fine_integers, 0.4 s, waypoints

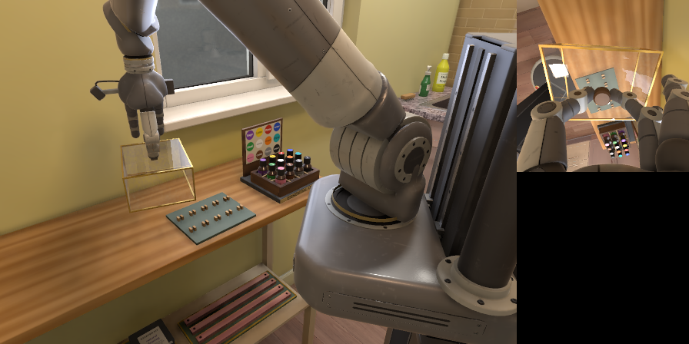R 548 -132 240, 4 -4 -100, 59 -81 5, 22, tips 0 -25 175, 30 101 174, 0 20 178, -30 100 174. Base. Camera 117 515 543, 23 -86 -45, -97 -25 -1
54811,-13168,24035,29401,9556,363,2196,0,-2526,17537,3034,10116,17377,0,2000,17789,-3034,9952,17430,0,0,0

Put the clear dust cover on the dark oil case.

47445,-19904,24531,30428,5359,113,798,0,-491,16762,3034,9475,17568,0,-1131,16336,-3034,9660,17588,88,0,8
